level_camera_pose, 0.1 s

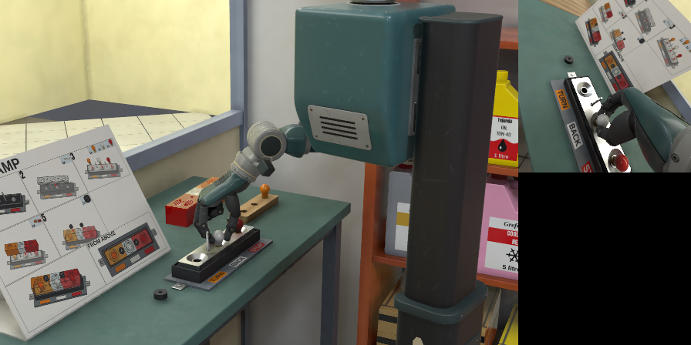R -84 580 1385, 1 100 0, -99 1 -17, 17, tips 14 31 124, 24 62 125, 7 63 125, -10 42 56, -22 42 51. Base. Camera 636, 0 30 95, 100 0 0
R479645596501600500401501483017t500500500i500500500m500500500r500500500l500500500 B500500500

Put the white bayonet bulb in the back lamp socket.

R479645596501600500403501526002t502517495i499492498m499491496r499500501
